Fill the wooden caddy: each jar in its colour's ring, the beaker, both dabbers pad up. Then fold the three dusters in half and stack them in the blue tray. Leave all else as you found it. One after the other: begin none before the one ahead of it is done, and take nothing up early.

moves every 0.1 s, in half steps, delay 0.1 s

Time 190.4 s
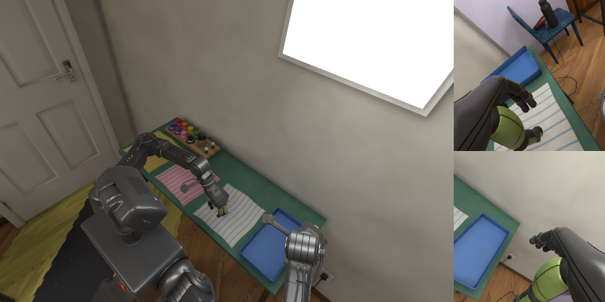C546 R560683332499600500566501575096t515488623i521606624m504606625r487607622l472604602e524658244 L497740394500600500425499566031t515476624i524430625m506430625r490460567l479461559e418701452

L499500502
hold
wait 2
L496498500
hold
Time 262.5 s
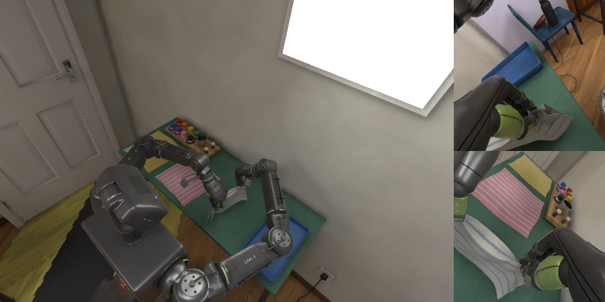C546 R525741431501600499425502566000t518546622i523557627m504552625r487547622l472549609e549703343 L496741400500600500425500566000t518455622i521440628m504447624r487452622l473451609e414706452

hold
hold
hold
hold
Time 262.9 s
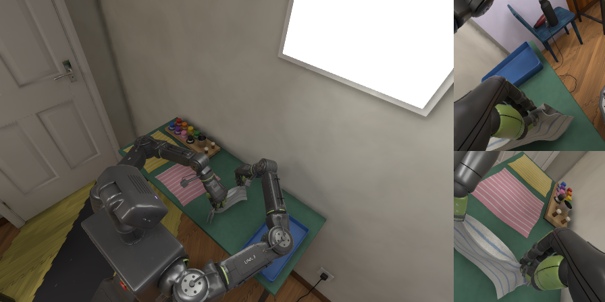C546 R525741431501600499425502566000t518546622i523557627m504552625r487547622l472549609e549703343 L496741400500600500425500566000t518455622i521440628m504447624r487452622l473451609e414706452

hold
hold
hold
hold
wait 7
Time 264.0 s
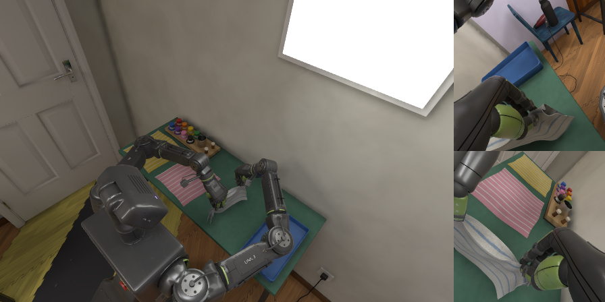C546 R525741431501600499425502566000t518546622i523557627m504552625r487547622l472549609e549703343 L496741400500600500425500566000t518455622i521440628m504447624r487452622l473451609e414706452

hold
hold
hold
hold
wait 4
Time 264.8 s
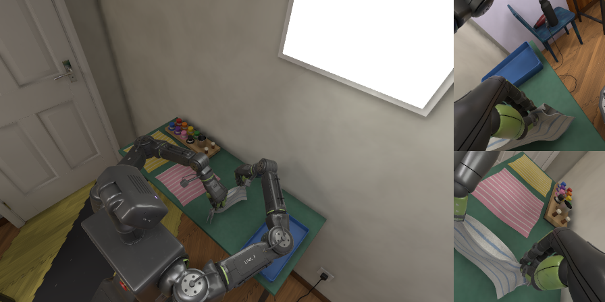C546 R525741431501600499425502566000t518546622i523557627m504552625r487547622l472549609e549703343 L496741400500600500425500566000t518455622i521440628m504447624r487452622l473451609e414706452

hold
hold
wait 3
R504498495 L503500493
R510502491 L507502488
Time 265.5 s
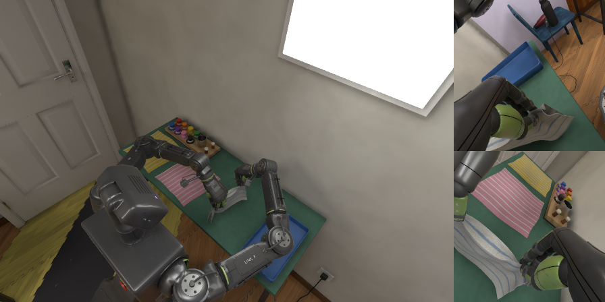C546 R525741431501600499425502566000t518546622i523557627m504552625r487547622l472549609e549703343 L496741399500600500425500566000t518455622i521440628m504447624r487452622l473451609e415706452

R514504487501500503500 L512504488
R512506488 L512506488e514498497
R502510494 L506510492501500498500
R491514505 L496514500
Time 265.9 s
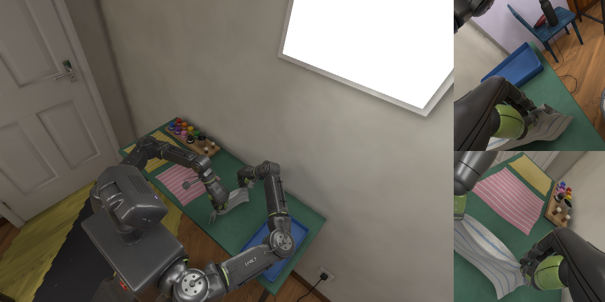C546 R528743429500600500425500566000t518546622i523557627m504552625r487547622l472549609e550704341 L498742397500600500425500566000t518455622i521440628m504447624r487452622l473451609e417706451

R485514511500498500500 L488514508
R481510514 L484512513
R483510515 L481510514
R481510514 L481510514
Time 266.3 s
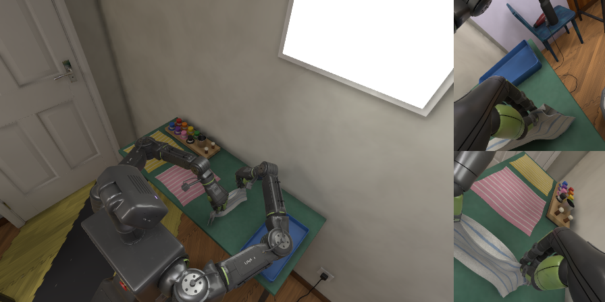C546 R525745431500600500425500566000t518546622i523557627m504552625r487547622l472549609e548706344 L496745399500600500425500566000t518455622i521440628m504447624r487452622l473451609e413708452

R482508512 L481508514
R482506512 L481508514
R481508514 L481510514
R483510515 L482510512
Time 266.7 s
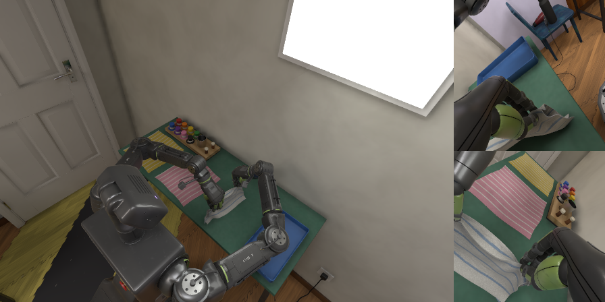C546 R521748435500600499425500566000t518546622i523557627m504552625r487547622l472549609e546707347 L492748403501600500425500566000t518455622i521440628m504447624r487452622l473451609e407709452

R484510513 L484510513
R485512511 L485512511
R485514511 L485514511
R485514511 L485514511
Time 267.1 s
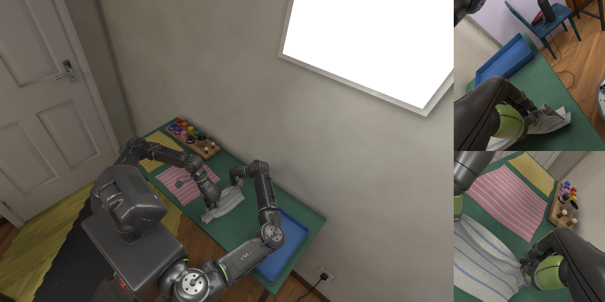C546 R517751438500600500425500566000t518546622i523557627m504552625r487547622l472549609e543709350 L488751406501600500425500566000t518455622i521440628m504447624r487452622l473451609e403710452

R485514509 L485514511
R485514511 L485514511
R485514511 L485514511
R487514510e489502511 L485516511
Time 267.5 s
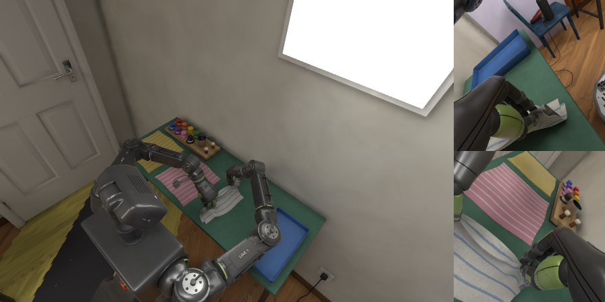C546 R515754441500600500425500566000t518546622i523557627m504552625r487547622l472549609e540710353 L485754409501600500425500566000t518455622i521440628m504447624r487452622l473451609e398711452

R487514510e489500511 L487516510
R487514510 L487516510
R486516507 L487516510
R486516507 L487518510
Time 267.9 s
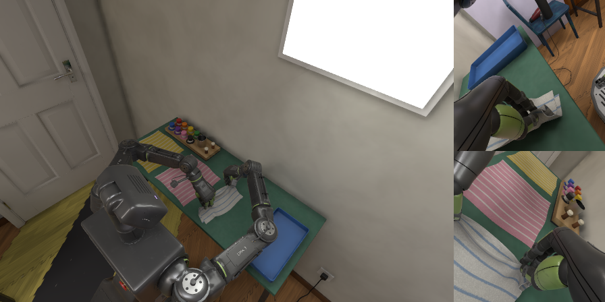C546 R512758443500600499425500566000t518546622i523557627m504552625r487547622l472549609e538711355 L482758411501600500425500566000t518455622i521440628m504447624r487452622l473451609e394713452

R490516509 L487518510
R488518508 L488516508
R488516508 L488514508
R491512507 L491514507
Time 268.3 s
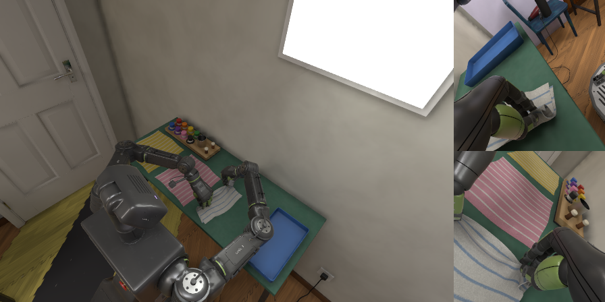C546 R509763446500600500425500566000t518545622i523557627m504552625r487547622l472549609e535713358 L479762414500600500425500566000t518455622i521440628m504447624r487452622l473451609e390714451

R491508505 L492510503
R495506502 L495508502
R497502501 L496504500
R498500499 L498500499
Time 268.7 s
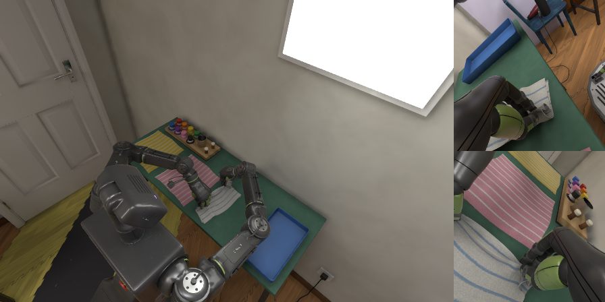C546 R507765447500600500425500566000t518545622i523557627m504552625r487547622l472549609e533714359 L478765415501600500425501566000t518455622i521440628m504447624r487452622l473451609e389714451

R499498497
hold
hold
R498496499 L498498499
R496496500t498504497i498490496m500502499r499506500l499506501 L495498502t498496498i500512496m500497500r500494501l498494501
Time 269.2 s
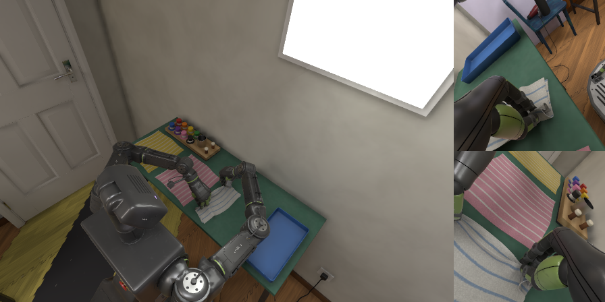C546 R507765447500600500425500566000t518545622i523557627m504552625r487547622l472549609e533714359 L477765415501600500425500566000t518455622i521440628m504447624r487452622l473451609e388714451

R495496502t497488501i499508500m500513501r499515501l498516501 L495498502t497512501i500495499m500487501r500486501l498486501
R495496502t497477502i499514498m500519501r499523500l499523500 L495498502t497523502i500491497m500487500r500478500l500476500
R495496502t498476502i499517499m500517501r500517500l500517500 L496496500t498523502i500486498m500486501r501483500l501482499
R496496500t499485501i499511499m500510500r501508499l501508499 L496496500i500489499m500490501r501492499
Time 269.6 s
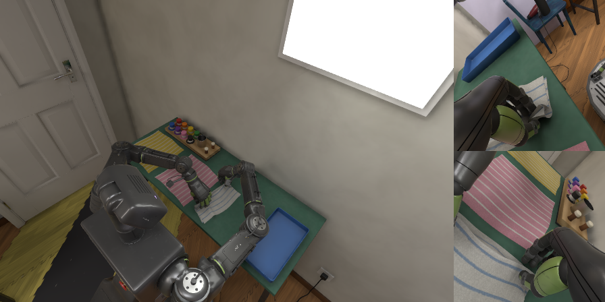C546 R506765448500600500425500566028t515526624i521568626m504569625r486568622l471570610e532714360 L476765416501600500425500566025t515474624i521433625m504434625r487432622l472429610e387714450

R496496500r501505499l502505499 L495496502t500505500r500495499l501496499
R495496502t500499500 L497496503
R495496502 L495496502
R495496502l500501500 L495498502
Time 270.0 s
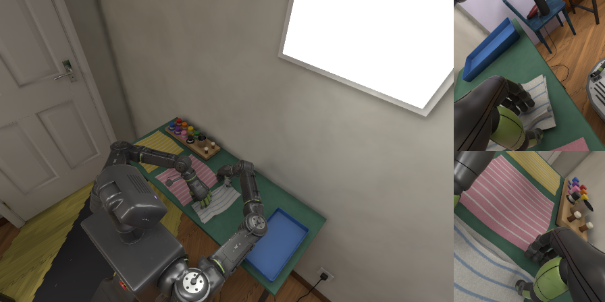C546 R505764449500600500425500566038t515521624i521573626m504573625r487572621l473575609e531713361 L475764417501600500425500566036t515479624i521427625m504427626r487427621l472426609e386714450

R495496502 L495498502
R495496502 L495496502
R494496504 L493494506
R488494508 L490494509e487488501
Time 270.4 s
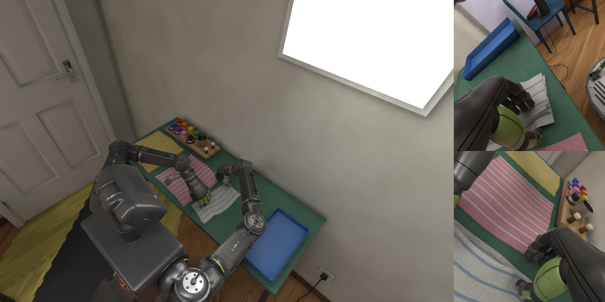C546 R504764450500600500425500566038t515521624i521573626m504573625r487573621l472575609e530713362 L474764418500600500425500566036t515479624i521427625m504427626r487427621l472425609e384713450

R485490509 L487490510
R485486509e490482513 L485486509
R491478507e495472511 L489480506
R494472504e498468510 L492472503
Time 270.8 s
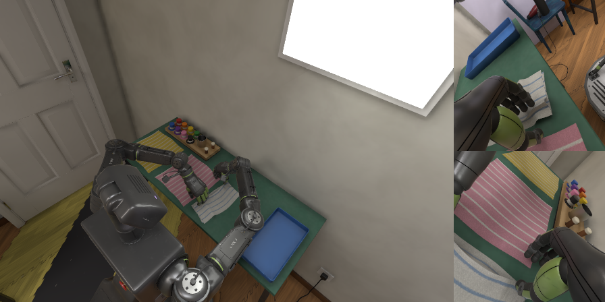C546 R501761453500600500425500566038t515521624i521573626m504573625r487573621l472575609e528709365 L471761421501600500425501566036t515479624i521427625m504427626r487427621l472425609e381711450

R496464500 L497464501
R499458497 L501458498
R500454496 L501454498
R499456497 L499458497
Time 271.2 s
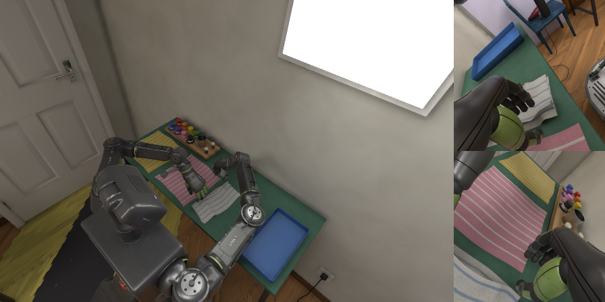C546 R500753453500600500425500566038t515521624i521573626m504573625r487573621l472575609e529704365 L471753421501600500425500566036t515479624i521427625m504427626r487427621l472425609e381707451

R499472497 L499474497
hold
R502498496
hold
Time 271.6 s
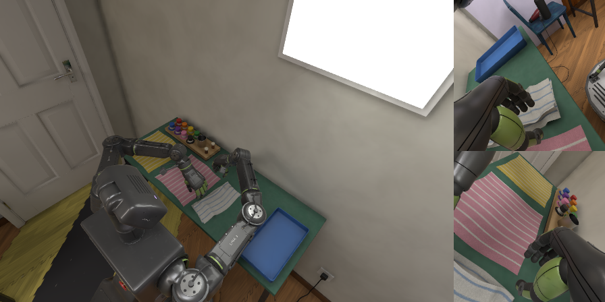C546 R500750453500600500425500566038t515521624i521573626m504573625r487573621l472575609e529702365 L471750421501600500425500566036t515479624i521427625m504427626r487427621l472425609e381706451

L502496496
hold
B500502500
B500507500
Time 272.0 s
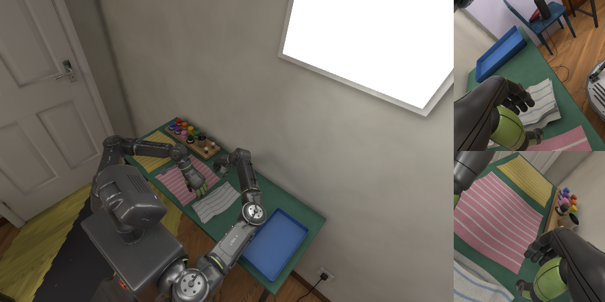C546 R500750453500600500425500566038t515521624i521573626m504573625r487573621l472575609e529702365 L471750421500600500425500566036t515479624i521427625m504427626r487427621l472425609e381706451

B500514500
B500522500
B500529500
B499536500
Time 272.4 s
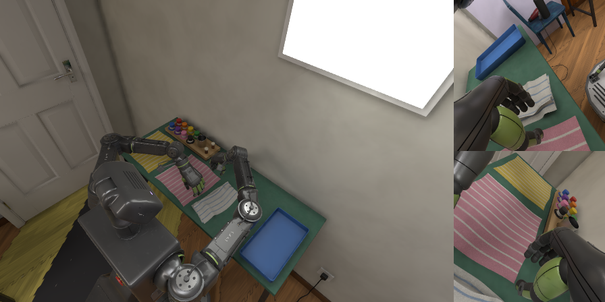C546 R494750459500600500425500566038t515521624i521573626m504573625r487573621l472575609e523702371 L464750427500600500425500566036t515479624i521427625m504427626r487427621l472425609e374706457

B499542500
B500547499
B500551499
L500500500 B500555499
